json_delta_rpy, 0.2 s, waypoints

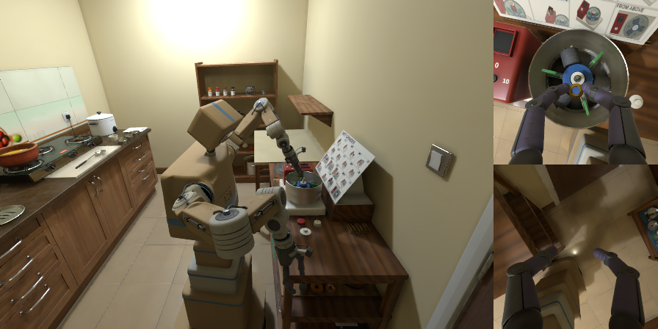R 397 -340 142, 31 -14 -94, -42 -91 0, 57, tips 0 -37 146, 0 37 146. L 432 285 215, 43 19 -88, 38 -92 -1, 17, tips 0 18 146, 0 -16 146. Base. Camera 337 -877 822, -16 89 -43, 99 16 -4

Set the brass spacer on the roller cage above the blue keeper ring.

{"right": {"position": {"x": 0.0, "y": -0.4, "z": -0.1}, "thumb": {"thumb_x": 0.0, "thumb_y": -0.6, "thumb_z": 0.0}, "index": {"index_x": 0.0, "index_y": -0.3, "index_z": 0.0}}, "left": {"position": {"x": 14.8, "y": 3.6, "z": -2.7}, "rotation": {"roll": -2.2, "pitch": -5.1, "yaw": 0.1}, "grip": 0.02, "thumb": {"thumb_x": 0.0, "thumb_y": -7.8, "thumb_z": -2.5}, "index": {"index_x": 0.0, "index_y": 11.2, "index_z": -4.2}}}
